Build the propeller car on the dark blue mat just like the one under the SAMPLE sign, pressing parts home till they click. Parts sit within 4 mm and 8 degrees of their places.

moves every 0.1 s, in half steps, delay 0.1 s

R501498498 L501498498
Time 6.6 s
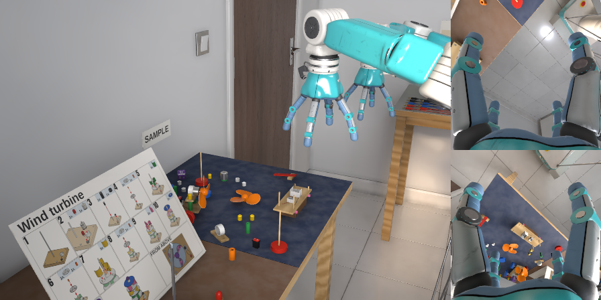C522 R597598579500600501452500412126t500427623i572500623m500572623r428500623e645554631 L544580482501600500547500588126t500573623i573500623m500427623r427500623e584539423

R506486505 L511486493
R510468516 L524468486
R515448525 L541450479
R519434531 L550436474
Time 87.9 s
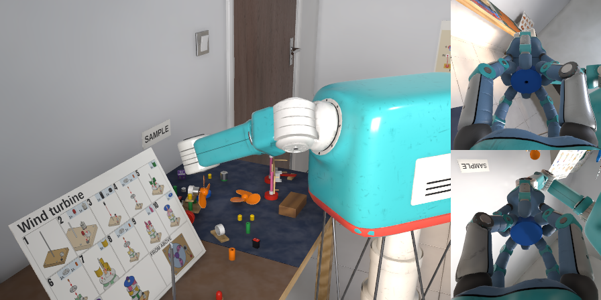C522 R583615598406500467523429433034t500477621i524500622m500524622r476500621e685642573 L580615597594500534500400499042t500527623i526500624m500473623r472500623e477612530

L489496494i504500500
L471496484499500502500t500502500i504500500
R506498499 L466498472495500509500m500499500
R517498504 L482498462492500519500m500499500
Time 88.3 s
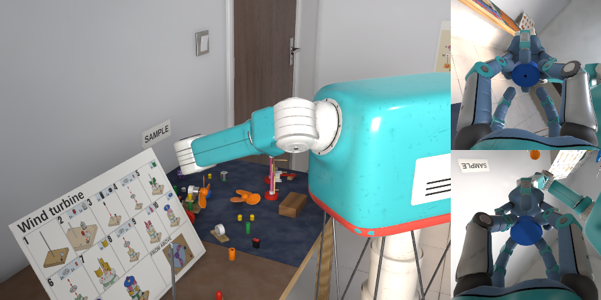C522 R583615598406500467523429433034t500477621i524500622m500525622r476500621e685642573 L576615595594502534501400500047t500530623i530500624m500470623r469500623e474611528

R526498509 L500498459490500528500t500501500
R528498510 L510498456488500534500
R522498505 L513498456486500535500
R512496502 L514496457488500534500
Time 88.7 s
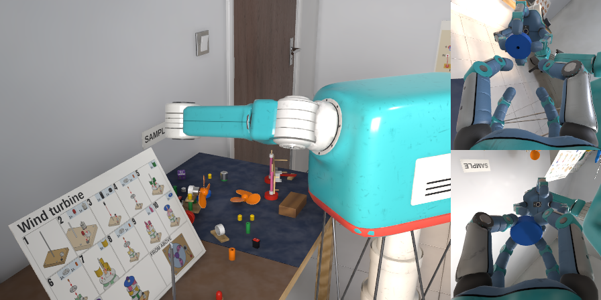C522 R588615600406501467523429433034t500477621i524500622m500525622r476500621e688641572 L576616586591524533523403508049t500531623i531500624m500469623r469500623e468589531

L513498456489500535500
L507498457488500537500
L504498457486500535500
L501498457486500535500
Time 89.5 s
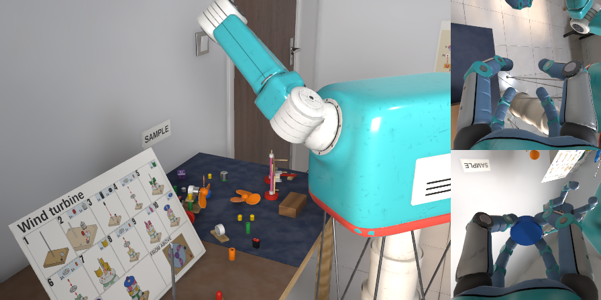C522 R589615600406500467523429433034t500477621i524500622m500525622r476500621e689641572 L576618568566571524567430524049t500531623i531500624m500469623r469500623e493528538

L478498467488500537500
L474498468489500535500
L469500472488500534500
L466500475488500534500
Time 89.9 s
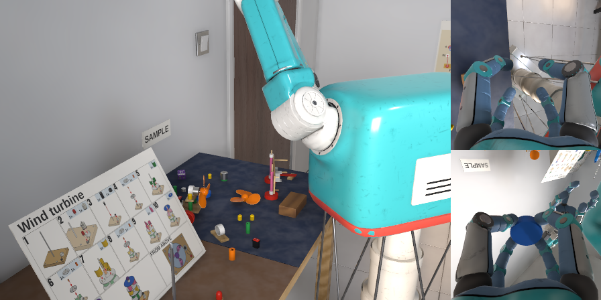C522 R589615600406500467523429433034t500477621i524500622m500525622r476500621e689641572 L570619560545588517583452529049t500531623i531500624m500469623r469500623e511511532

L467500478486500535500
L467500478486500535500
L464500481488500534500
L464500484489500532500e583488478
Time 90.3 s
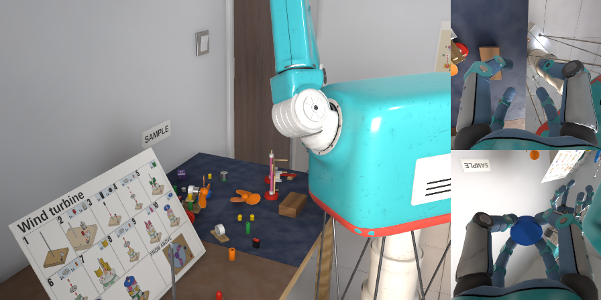C522 R589615600406500467523429433034t500477621i524500622m500525622r476500621e689641572 L562619555521598507592478533049t500531623i531500624m500469623r469500623e529503525

L469500487490500528500e574494483
L476500491492500522500e554500490
Rt500539468r548500449 L482500493495500516500e535502495
hold
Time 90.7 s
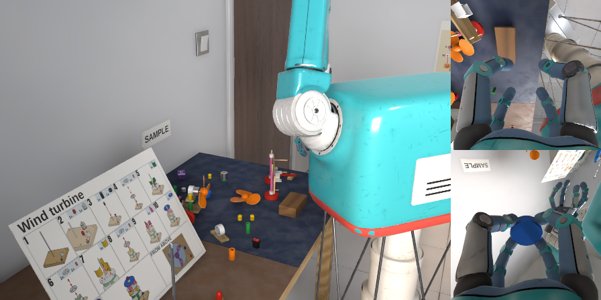C522 R589615600406501467523429433034t500477621i524500622m500525622r476500621e689641572 L555620553502600501594498534049t500531623i531500624m500469623r469500623e543501521

hold
hold
B499500504
B497500517
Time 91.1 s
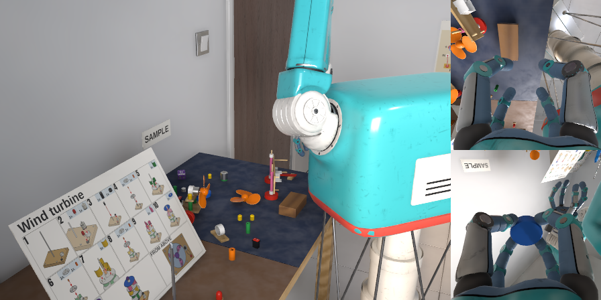C522 R589615600406501467523429433034t500477621i524500622m500524622r476500621e689641572 L555620553500600500594500534049t500531623i531500624m500469623r469500623e545501521

R500498497 B495500536
B493500550
L498498499 B492502552
R499498502 L499498502500498500500 B493503547
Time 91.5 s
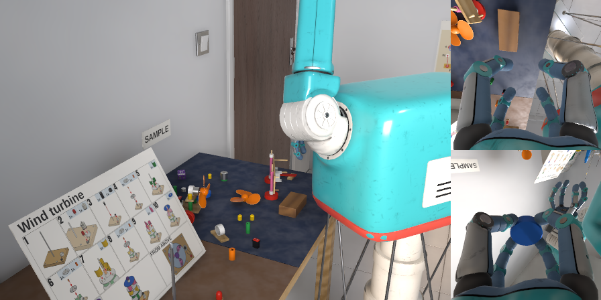C522 R581615596410501457530429436034t500477621i524500622m500524622r476500621e684641577 L552620546500600500590500543049t500531623i531500624m500469623r469500623e545501515

L500498500 B496505533
R500498500
R502498501 L500498503500502500500
hold
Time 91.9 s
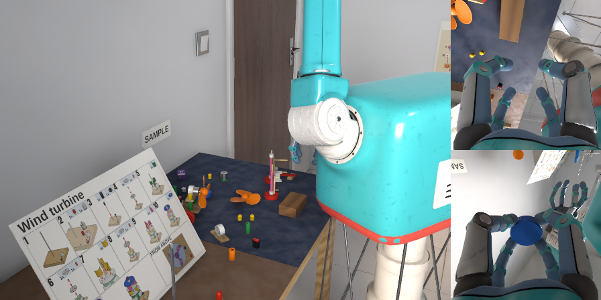C522 R574616594413501451534429438034t500477621i524500622m500524622r476500621e678641584 L549620542500600500586500550049t500531623i531500624m500469623r469500623e545501508

hold
hold
hold
R492500501507500495500 B500500500
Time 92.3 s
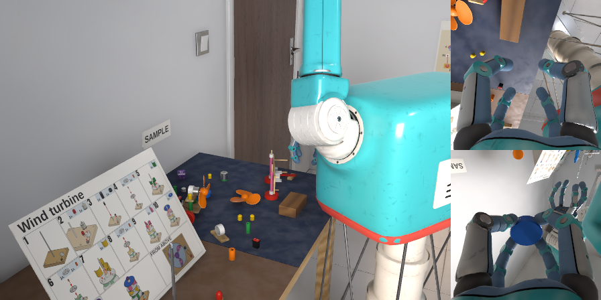C522 R574615594413501451535429439034t500477621i524500622m500524622r476500621e678641584 L549620542500600500587500550049t500531623i531500624m500469623r469500623e545501509

R482502500513498487500
R472504503518498481500
R467506502523498478500
R466506501526498475500
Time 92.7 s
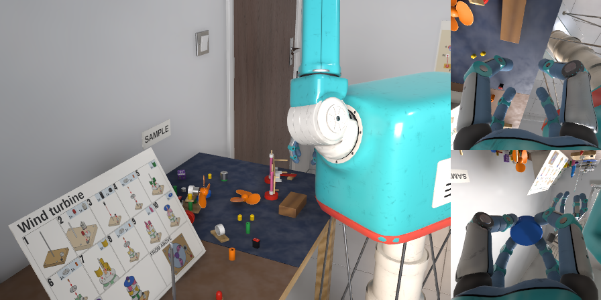C522 R570617595414514450528433432034t500477621i524500622m500524622r476500621e676638590 L549620542500600500587500550049t500531623i531500624m500469623r469500623e545501509

R463506504526498475500
R463506504526496475500
R463506501526496475500
R463506501526496475500
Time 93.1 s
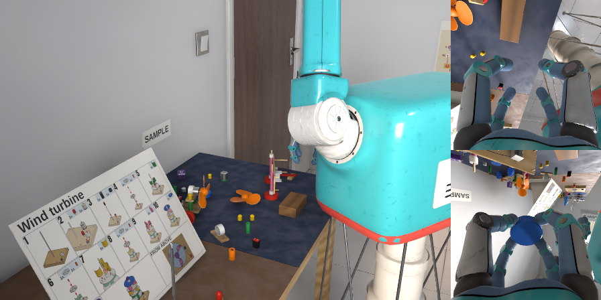C522 R562619595421540454518443420034t500477621i524500622m500524622r476500621e669628600 L549620542500600500587500550049t500531623i531500624m500469623r469500623e545501509

R462508502526494475500
R462508502524494473500
R462508502524494473500
R463508501524494473500
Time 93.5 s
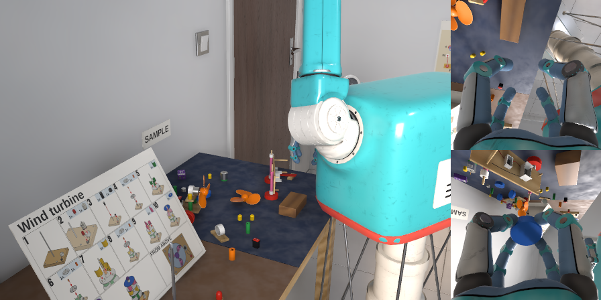C522 R554622597432562460512456411034t500477621i524500622m500524622r476500621e658618608 L549620542500600500587500550049t500531623i531500624m500469623r469500623e545501509

R463506501524492473500
R462506502524492473500
R462508502524492473500
R462510502523492472500
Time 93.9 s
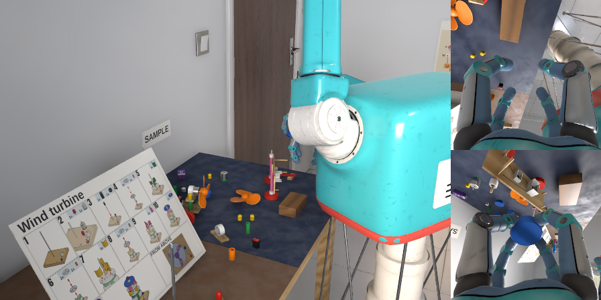C522 R546625598449580470509470405034t500477621i524500622m500524622r476500621e644607612 L549620542500600500587500550049t500531623i531500624m500469623r469500623e545501509

R463508501523492472500
R462508500523492472500
R460508501523490472500
R462508502521490471500
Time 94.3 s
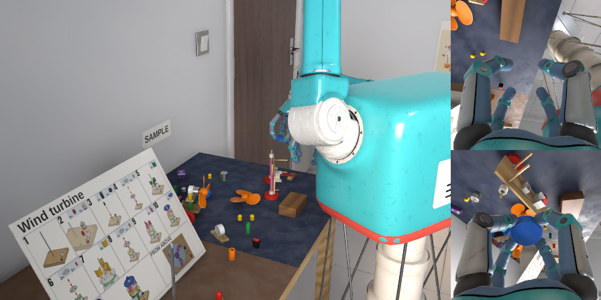C522 R538628599469593482511484402034t500477621i524500622m500524622r476500621e627596611 L549620542500600500587500550049t500531623i531500624m500469623r469500623e545501509

R463508501520490472500
R463508501519490474500
R465508502517492476500
R473506501515494479500
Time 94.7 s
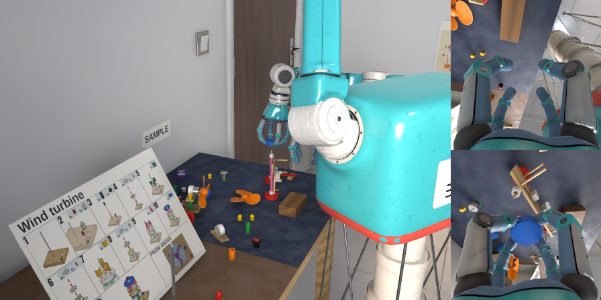C522 R531630600490599494516495401034t500477621i524500622m500524622r476500621e610587602 L549620542500600500587500550049t500531623i531500624m500469623r469500623e545501509

R482504500511496483500
R490502500506498492500
hold
hold
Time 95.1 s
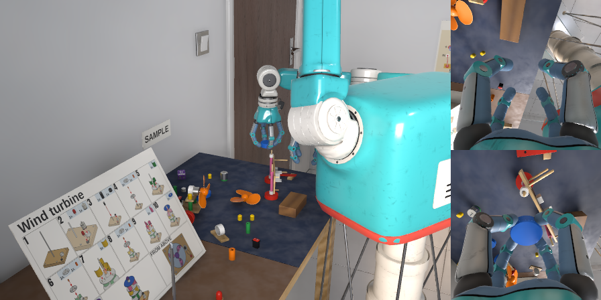C522 R527632600500600500519500402034t500477621i524500622m500524622r476500621e599582593 L549620542500600500587500550049t500531623i531500624m500469623r469500623e545501509

hold
R511504515t500539469
R519512531
R524516537501500498500
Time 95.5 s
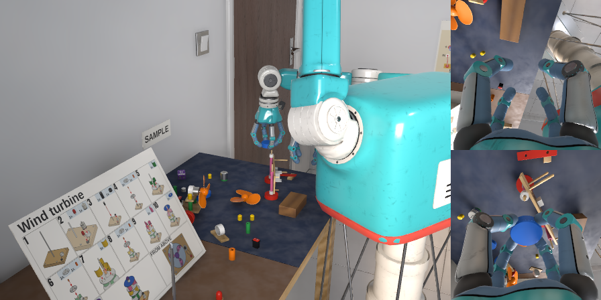C522 R529632602500600500519500402034t500477621i524500622m500524622r476500621e600583594 L549620542500600500587500550049t500531623i531500624m500469623r469500623e545501509

R520518532
R512518520
R505518507
R503518500
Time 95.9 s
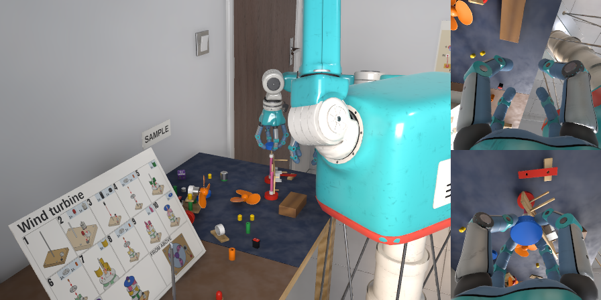C522 R532637608501600501519501402034t500477621i524500622m500524622r476500621e603585597 L549620542500600500587500550049t500531623i531500624m500469623r469500623e545501509

R501516498
R501508498
hold
hold
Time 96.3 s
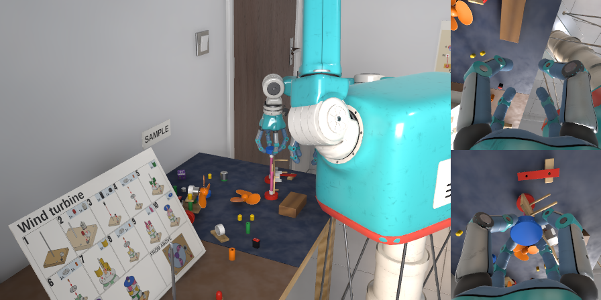C522 R532640608501600501519501402034t500477621i524500622m500524622r476500621e603587597 L549620542500600500587500550049t500531623i531500624m500469623r469500623e545501509

R501508498
R501518498
R501524498
R501530498
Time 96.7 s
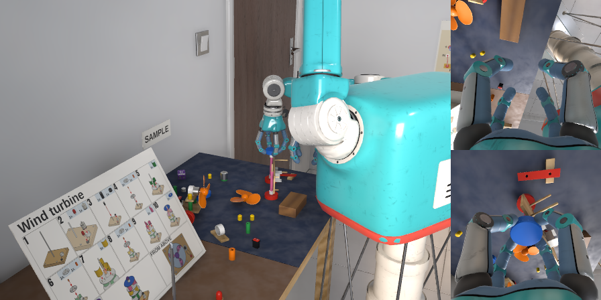C522 R532641608500600501519501402034t500477621i524500622m500524621r476500621e603588597 L549620542500600500587500550049t500531623i531500624m500469623r469500623e545501509

R503530500t500539467i451500448m500451450r548500450
hold
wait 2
R503516500
R503504500
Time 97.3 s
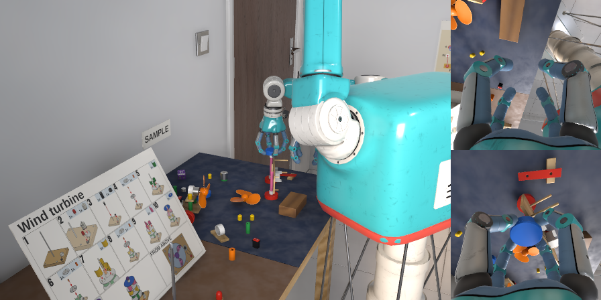C522 R532642608500600502519502402034t500477621i524500621m500524621r476500621e603588596 L549620541500600500587500550049t500531623i531500624m500469623r469500623e545502509

R500492500
R500484500
R501482498
hold
